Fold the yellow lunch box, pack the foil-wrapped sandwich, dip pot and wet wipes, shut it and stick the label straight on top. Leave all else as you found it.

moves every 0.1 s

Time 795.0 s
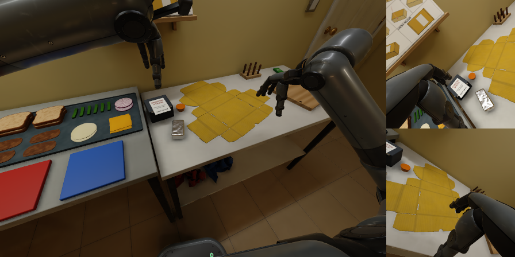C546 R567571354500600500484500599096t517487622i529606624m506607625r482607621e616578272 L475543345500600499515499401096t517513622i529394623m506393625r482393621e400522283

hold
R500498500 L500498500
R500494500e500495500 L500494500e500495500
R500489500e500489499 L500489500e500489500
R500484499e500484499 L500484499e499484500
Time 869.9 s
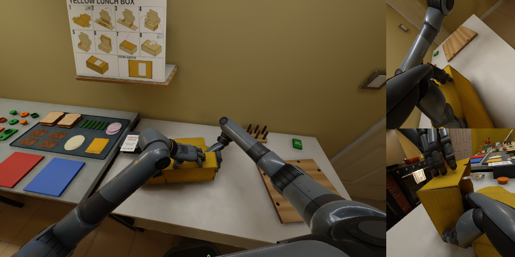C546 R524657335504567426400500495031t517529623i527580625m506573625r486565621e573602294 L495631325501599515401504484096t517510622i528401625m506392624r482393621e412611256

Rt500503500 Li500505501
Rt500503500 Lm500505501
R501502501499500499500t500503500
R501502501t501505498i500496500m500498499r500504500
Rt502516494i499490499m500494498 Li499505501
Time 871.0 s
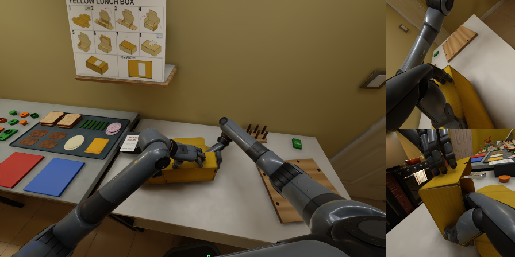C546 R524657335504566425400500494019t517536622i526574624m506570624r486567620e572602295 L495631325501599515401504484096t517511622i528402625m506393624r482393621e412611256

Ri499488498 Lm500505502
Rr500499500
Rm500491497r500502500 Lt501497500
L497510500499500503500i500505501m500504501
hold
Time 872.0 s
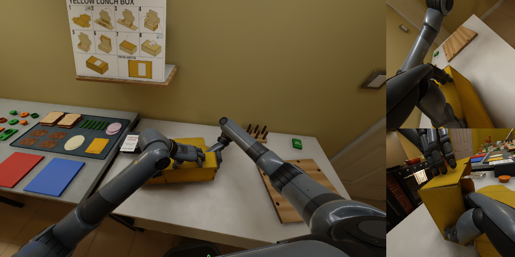C546 R524657335504566425400500494019t517536622i526573624m506570624r486567620e572602295 L495631325501599516401504485096t517510622i528402626m506393625r482393621e412611256

hold
Rr500497499 L497510501
Li500503501m500503501
hold
Li500502500
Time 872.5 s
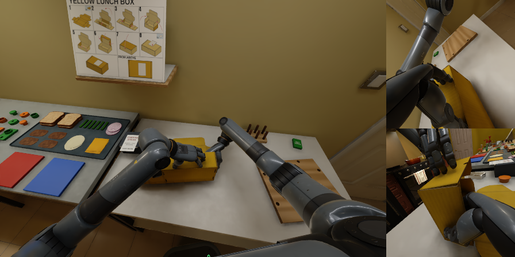C546 R524657335504566425400500494018t517536622i526573624m506569624r486566620e572602295 L495631325501599515401504485095t518510622i528402626m506394625r482393621e412611256

Li500501500m500502501
hold
Li500501500
Li500502500
hold
Li500501500
Li500502501m500502501
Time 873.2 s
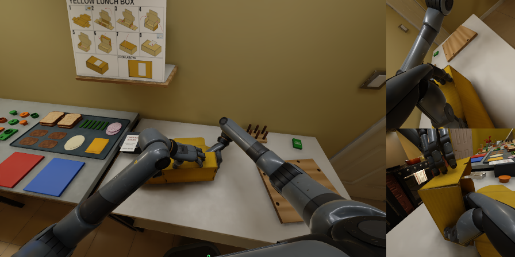C546 R524657335504566425400500494018t517536622i526573624m506569624r486566620e572602295 L495631325501599516401503485096t518510622i528401625m506394625r482393621e412611256

hold
Li500503501
Lm500501501
hold
Li500502500
hold
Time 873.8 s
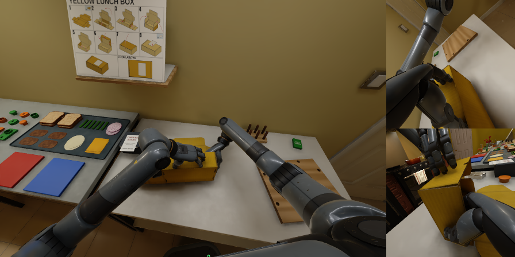C546 R524657335504566425400500494018t517536622i526573624m506569624r486566620e572602295 L495631325501599516401504485096t518510622i528402625m506394625r482393621e412611256

hold
Li500504501m500501500
Li499505501
hold
Lt500497501i499506502
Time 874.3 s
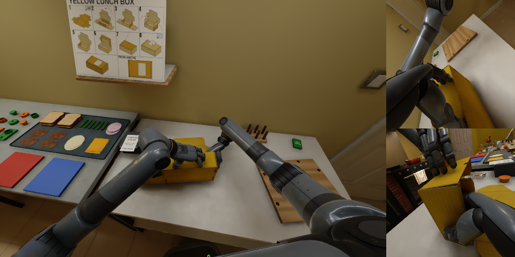C546 R524657335504566425400500494017t517537622i526572624m506569624r486566620e572602295 L495631325501599515401503485096t518510622i528401625m506394625r482393621e412611256

Lm500500501
Li500504501
Li500502500
Rt503523491 Li500501499
Lt500498500i500500499m500499500
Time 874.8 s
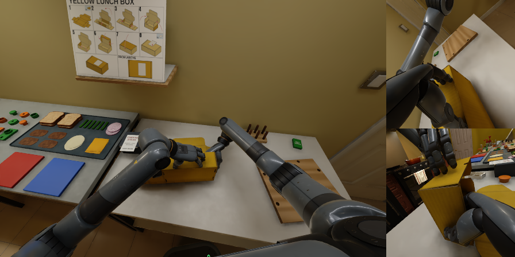C546 R524657335504566425400500494017t517537622i526572624m506569624r486566620e572602295 L495631325501599516401504484095t517509622i528402625m506394625r482393621e412611256

hold
Li500502501
Li500503501
Li500504501
Li500504501
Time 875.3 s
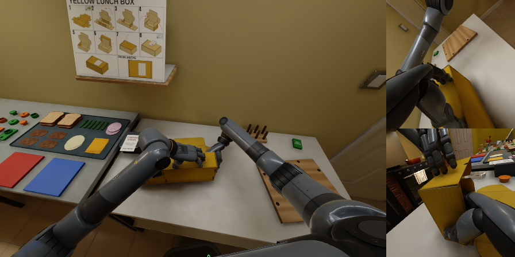C546 R524657335505566425400500494016t517537622i526571624m506568624r486566620e572601295 L495631325501599515401503484096t517509622i528401625m506393625r482393621e412611256

Li499505501
hold
Li499506501
Lm500499500
Li499507502
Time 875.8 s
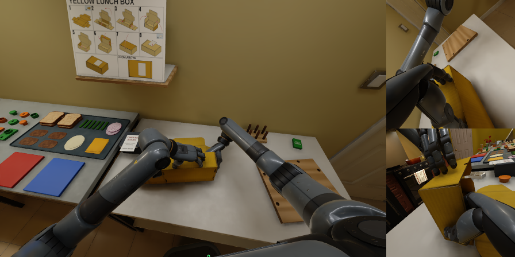C546 R524657335505566425400500494016t517537622i526571624m506568624r486566620e572601295 L495631325501599515401503484096t517510622i528401625m506393625r482393621e412611256

hold
Lt501498501
Rt503522490i500491497m500493498 Lt501498500i499507501
L498509501t500493503i499507502m500501500r500502500
L497500501499500501500t500488503i500504500m500504500r500505500
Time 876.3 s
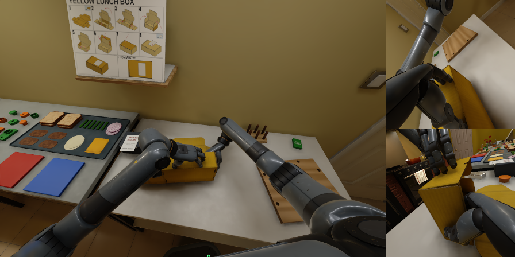C546 R524657335505566425400500494015t517538622i526570623m506568624r486566620e572601295 L495631325501599515401504484096t517510622i528402626m506394625r482393621e412611256

Ri500491498r500501501 L496489500499500500500t500489502i500502499m500505500
Rt503521492i500490498m500491498r500499500 L487482495500504491500t500495500i500498498m500505500r500505500e491500488
Rt502520492i500490498r500498500 L475481487500509481500t500499499m500505500r500505500e482501469
Rt502521492i500489498r500496499 L461487480499510476500t500498499i500500499m500505500r500505500e477500454
Rt503521491i500488497m500490497 L450493477499507475500t500496500i500504500m500505500r500505500e480499446
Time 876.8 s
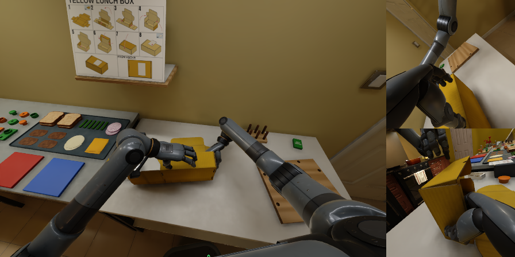C546 R524657335504566425400500494013t517540622i526570624m506568624r486566620e572601294 L485624319526596513404527494080t517499624i528403625m506401625r483402621e405611244

R500500498505500500500t503520491i500489497 L444497476499504476500t499494500i500505500m500505500r500505500e487500442
R500499496512500501500t502517493i500491498m500491498 L443499474499501477500t499494500i500505500m500505500r500505500
R502497489520500501500i500492498m500492498 L451501468499496481500t500495500i500504500m500505500r500505500
R503495482526500501500t502519492i500491498m500492498r500497499 L463503461499491487500t500496500i500505500m500505500r500505500
R503495477529501503500t503521491i500490498m500491497 L471508451499487491500t500496500i500505500m500505500r500505500
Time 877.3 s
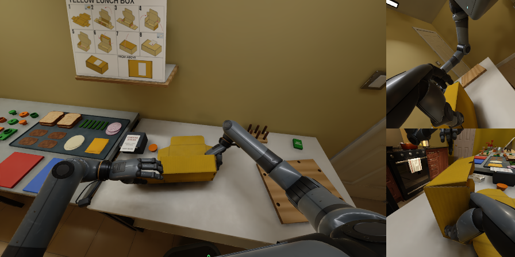C546 R524656331503584446400500494010t517541622i525568623m506567624r486565620e585605282 L460623303559580515421560491065t517492624i527411625m506409625r484410621e403610210

R504497476531502505500m500490497r500497499 L475513442499485493500t500496500i500505500m500505500r500505500
R506500477531502508500i500490497 L479518440498484493500t500496500i500505500m500505500r500505500
R507503479530502510500 L483522445498484493500t500497500i500505500m500505500r500505500
R507505481530503511500t502517493i500491498 L486526457498484495500t500497500i500505500m500505500r500505500
R507507482529504511500t501514495i500492498m500492497 L489531470499485496500t500497500i500505500m500505500r500505500
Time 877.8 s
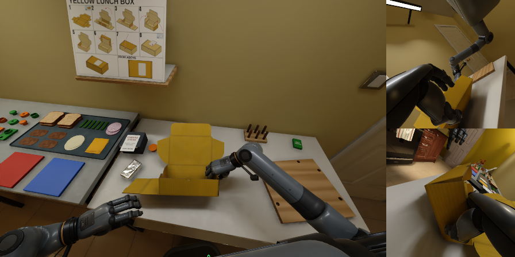C546 R526658321487599501401487495008t517542622i525568624m506565624r486564619e601606249 L449632276561572532436569467052t517487624i527419625m506417625r484418621e423597173

R506509484528505512500t500512495i500493498 L490539479501486497500t500497500i500505500m500505500r500505500
R505511485528507514500i500493498e493495433 L492548483501486498500t500497500i500505500m500505500r500505500
R504513485527508515500t501516494i500492498r500498500e486495439 L494556486501486498500t500496500i500505500m500505500r500505500
R504516486527508514500t502519492i500490498m500491497e480496449 L496562490501486499500i500505500m500505500r500505500
R504513491520506510500t502520491i500490497m500490496r500497499 L499547495500490499500t500496500i500505500m500505500r500505500
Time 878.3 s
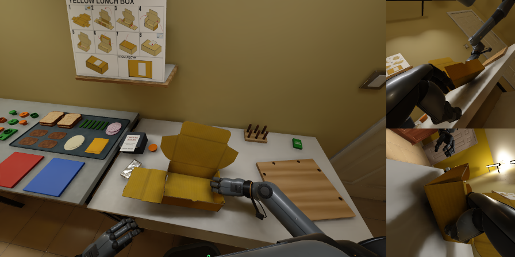C546 R528663315467578552407464495008t517542622i525567624m506566625r486564620e597604215 L445659268553568550450573454039t517482624i526427625m506425625r485425621e440599170

R502506497509503504500t502521491i500489497m500489496r500496499 L500521498t500496500i499505500m500505500r500505500
Ri500489497 Lt500496500i499505500m500505500r500505500
Rt502520491i500489497m500489496 Lt500496500i499505500m500505500r500505500
Ri500489497r500496499 Lt500496500i499506500m500505500r500505500
Lt500496500i499506500m500505500r500505500
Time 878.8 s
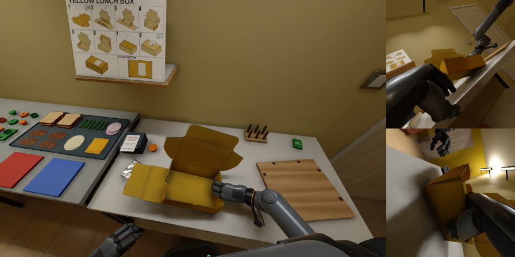C546 R528664314466573559408461495005t517543622i525566624m506564625r486564620e594604211 L445665267552568552452573451026t517476624i525435625m506433625r486433621e441600170

Lt500495500i499506500m500505500r500505500
R499500499 L499499500t500495500i499506500m500505500r500505500
R499500498 Lt500495500m500505500r500505500
Lt500495500m500505500r500505500
Lt500495500m500504500
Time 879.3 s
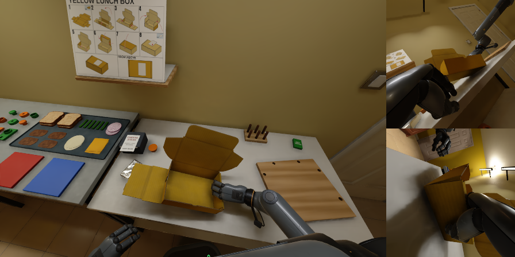C546 R528664313466573559408461494005t517543622i525566624m506564624r486563620e594603211 L444664267552568552452573451011t517469624i524443625m506441625r486441621e441600170

Lt500495500
L500500502t500494498i500503498m500502499
L499501515500501500500t500498500i500500499m500501500
L497503528500503500500t500499500i500499500
L496503535500505500500m500499500
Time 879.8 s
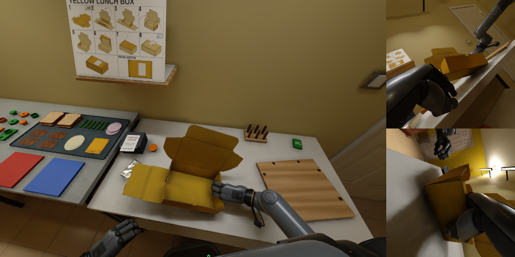C546 R528664313466573559408461494005t517543622i525565624m506564624r486563620e594603211 L444665273553568551451573453003t517464623i524444624m506443625r487443621e438604175

R500500501 L496503536500505500500
L497502535500504500500
R500500500501500500500 L497502534500504501500
R499500499502500495500t501519492i500491497r500496499 L497503534500504501500
R497500499503501490500 L497503532500504500500
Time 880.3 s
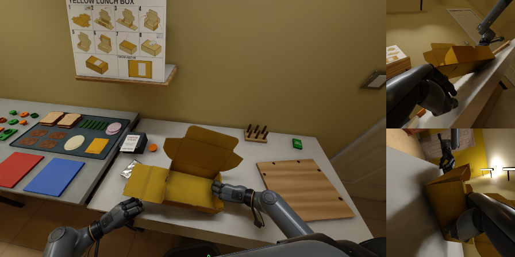C546 R528665314468573560407464494005t517543622i525565624m506564624r486563620e594603211 L442667292557568546447573457004t517464623i524443624m506443624r487443621e429613190

R494500498504501486500i500490497m500489496 L498501520
R491499498505501483500 L499500506
R491499498505501483500
R493501498505501484500t501519492i500489497r500497499
R494503499502500485500t501520491i500488496m500490495r500500501
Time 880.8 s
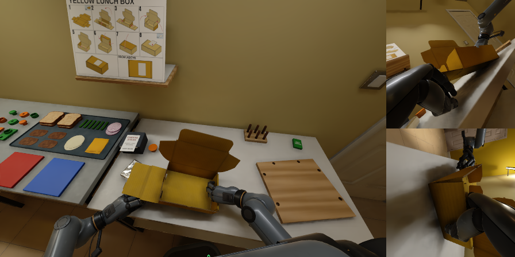C546 R525665313491574567400493494004t517543622i525566624m506561624r486559619e586606205 L442667297558568544446573458004t517464623i524443624m506443624r487443621e427615195

R495505500500500487500 Lm500501500
R497506501500500492500
Rt500522490i500488497m500492497r500499500
hold
Lm500499501
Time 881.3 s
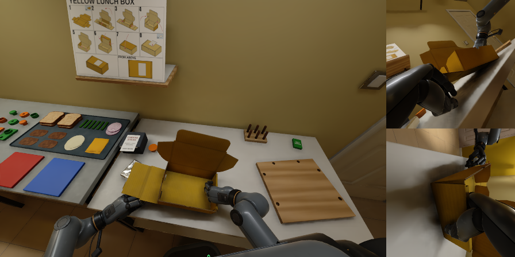C546 R524665313500574568400505495004t517542623i525565623m506560624r486559620e579608204 L442667297558568545446573458003t517463623i524443624m506444624r487443621e427615195

hold
L501499501500501500500t500503500i500497500m500495500r500497500
Ri500489496r500499500 L503497503501505500500t500509500i501491500m500490500r499491500
L506494505501509499500t500514500i501486500m500484500r499489500
L506492506501510498500t500517500i502483500m500480499r499486500
R500505500 L505491506501511498500t500518500i502483500m500477498r499484500
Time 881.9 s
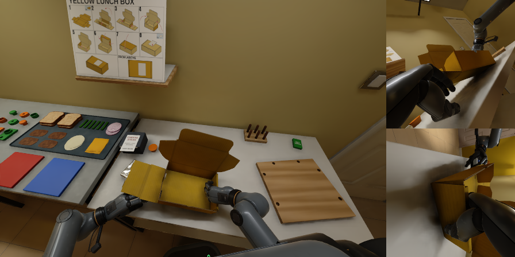C546 R524665313500574568400505495004t517542623i525565623m506560623r486558620e579608204 L444665298564566539444575466032t517477623i526429624m506428624r485431621e424616199

L505489505501511498500i501488500m500479498r499486500
L504487504500511499500m500484498
Rt499524489i500489497r500499500 L503485503500511500500m500491499
L502482503500511500500m500497500
L502482503500510500500
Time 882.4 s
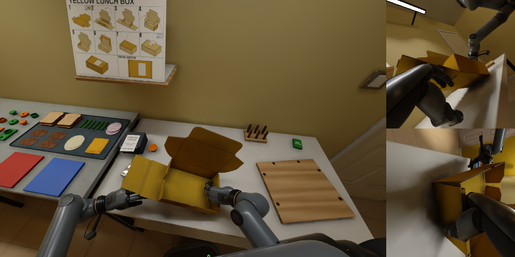C546 R524665313500574568400504495005t518541623i525566623m506559623r486557620e579608204 L446657300572565525439576479061t517489623i527417624m506406623r484417621e417616207

Rt498524489i500489498m500494497r500501500 L503481503500511500500m500501501
Ri500489497 L504481504500512501500m500503501
Rt497525488i500488497 L507482507501514502500m500505501
Ri500488497r500499500 L512484512501516504500m500506501
Ri500488497 L515485515501516505500m500505501
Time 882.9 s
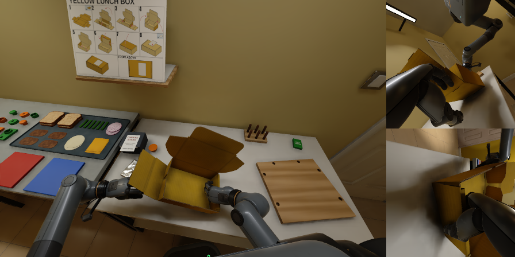C546 R524665313500573568400504495005t518541623i525566623m506559623r486558620e579608204 L450647302574567508433574496057t517489623i527417624m506414624r484417621e411615217

Ri500488497 L510491510501510504500m500503500
Ri500488497r500501500 L504497504
Ri500488497r500502501 Lm500498500
Rt496525488i500488497 Lm500497501
R501505499499499497500i500488497r500499500 L499501500
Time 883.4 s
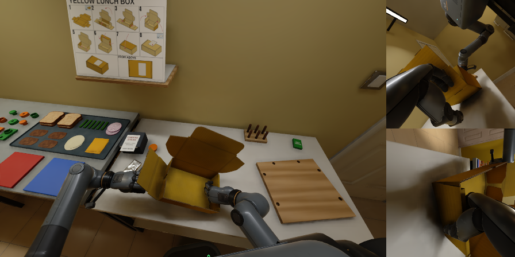C546 R524665313500574568400504495005t518541623i525566623m506560623r486559620e579608204 L452645305572569502431572503055t517489623i527417624m506419624r484417621e409615223

R500504499499499495500i500489497r500501500 L489506498500495498500
R499504500498499492500i500488497 L478510495499490496500m500496500
R498504500498499491500i500489497r500501500 L477512493498488495500
R497504500499500490500i500489497r500499500e480506499 L482512494498488496500
R497504500499500491500i500489497r500498499e480506499 L491512497499489498500
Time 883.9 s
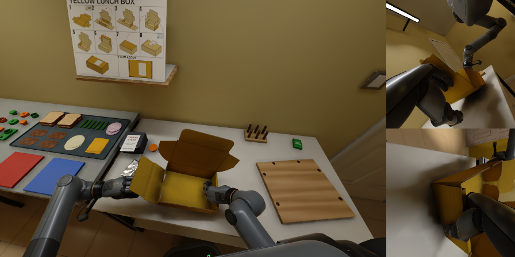C546 R523665314507574567401514495005t517541623i525566623m506560623r486559620e574610204 L444650303575565512436576490056t517489623i527417624m506417625r484417621e411615216

R498504500498499491500i500489497e485505501 L496512498500489499500
R498504500498499491500i500489497r500500499e492505504 L498512498500489500500
R497504500499499491500i500489497r500499500e496505506 L499512498500490500500
R497504500499499490500i500489498e499505508 L500512498500490500500
R497504500498499488500i500489498e497506510 L500511499500490500500
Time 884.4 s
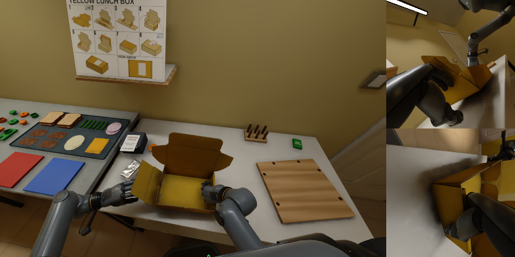C546 R522665314518573566404528495005t516541623i525566623m506560623r486557620e569612205 L442656302572564527440577477056t517489623i527418624m506416625r484417621e416616208

R497504500498499488500i500489497r500501501e498506512 L500507500500494500500m500501500
R496504500498499488500i501490497r500502501e502507514 Li500498500
R495504500498499488500i501490497r500502501e498507513
R496503500498499489500t499525488i501490497r500502500 Lm500501500
Ri501490498
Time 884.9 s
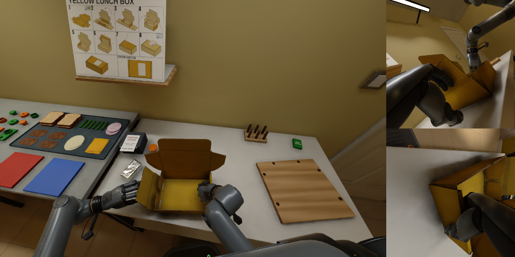C546 R520665314531570564411546494006t516541623i525566623m506561623r486559621e568615210 L442658302570564531442577474056t517489623i527418624m506416625r484417621e418616206

R499504500499500495500i501489497 Li500498501
Ri500489497r500497499
Ri500489497
Ri500489497 Li500498500
Ri500489497r500501500
Ri500489497 L500501501
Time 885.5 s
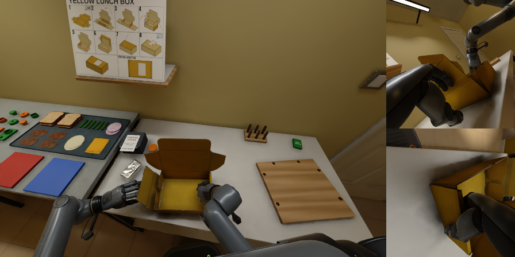C546 R520665314532570564412546493006t517541623i525566623m506561623r486558620e568615211 L442658302570564531442577474056t517489623i527417625m506417625r484417621e418616206

Ri500489497 L501501501i500499499
Ri500489497r500499500
Ri500489498
Ri500489498
Ri500489498r500501500
Ri500489497 L500497497500501501500
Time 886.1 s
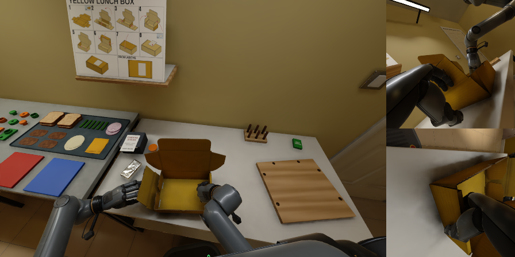C546 R520665314532570564412546493006t517541623i525566623m506561623r486558620e568615211 L442658302570564531441577474056t517489623i527417624m506417625r484417621e418616206

Ri501489497 L501492490500505501500
Ri501489497r500499500 L502487488500508500500
Ri501489498 L504486492500509499500e489495501
Ri501489498 L506486497500510500500
Ri501489498r500501500 L507485502500512502500
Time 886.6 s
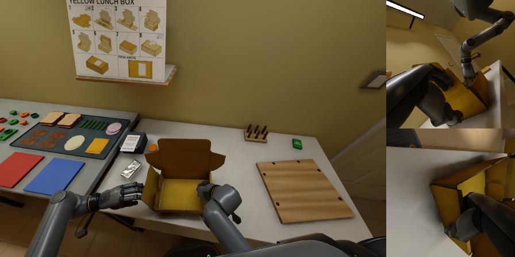C546 R520665314532570564412547493006t517541623i525566624m506561623r486557620e568616211 L444651297574565519437576484056t517489623i527417624m506417625r484417621e414614206

Ri501489497 L510485508501514504500i500499501
Ri501489497 L514484515502516505500
Ri501489497r500499500 L512488514501513504500
Ri501489498m500493498 L506495508500506502500
Rt498526488i501489498
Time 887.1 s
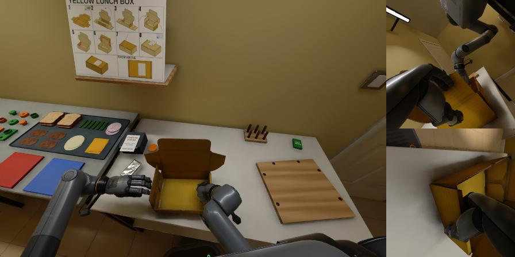C546 R520665314532570564412547493006t517541623i525567623m506561623r486557620e568615211 L449646301572569506431572499056t517489623i527417625m506417625r484417621e408614217

Ri501489498r500501500 L500500500500500500500
Ri501489497
Ri501489497 L505501502501502503500i500499499
Ri501489497r500499500 L514501505504504508500
Ri501489498 L521502507505504511500
